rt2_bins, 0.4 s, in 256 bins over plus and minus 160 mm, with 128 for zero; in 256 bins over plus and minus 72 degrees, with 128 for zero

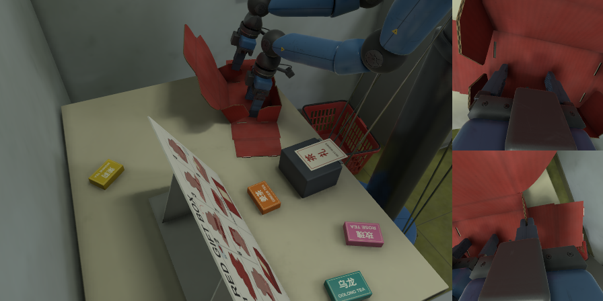R 473 -202 869, 30 3 -95, 10 -99 0, 3. L 419 -54 818, 24 2 -97, 10 -99 0, 81. Base. Camera 467 855 1537, 3 -70 -72, -100 -4 0

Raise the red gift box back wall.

0 113 126 116 130 117 128 242 128 128 128 128 128 128 37 128 128 128
